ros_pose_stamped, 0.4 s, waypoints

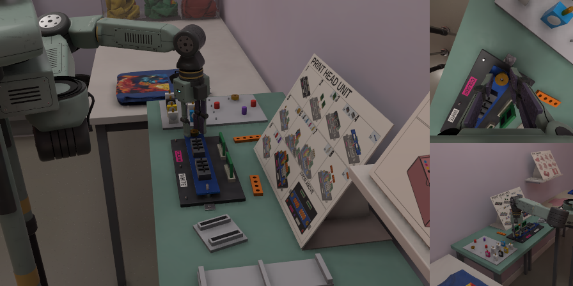R 576 143 53, 1 0 -100, 95 31 1, 32. Base. Camera 182 -994 644, 33 82 -47, 93 -38 -1
pose: {position: {x: 0.5764, y: 0.1427, z: 0.0530}, orientation: {x: 0.586, y: 0.810, z: 0.002, w: 0.002}}
gripper: {position: 0.0322}
base: {forward: 0.0000, left: 0.0000, turn_left: 0.000}

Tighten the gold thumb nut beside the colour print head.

pose: {position: {x: 0.5765, y: 0.1426, z: 0.0531}, orientation: {x: 0.771, y: 0.637, z: 0.002, w: 0.002}}
gripper: {position: 0.0182}
base: {forward: -0.0002, left: 0.0001, turn_left: 0.000}
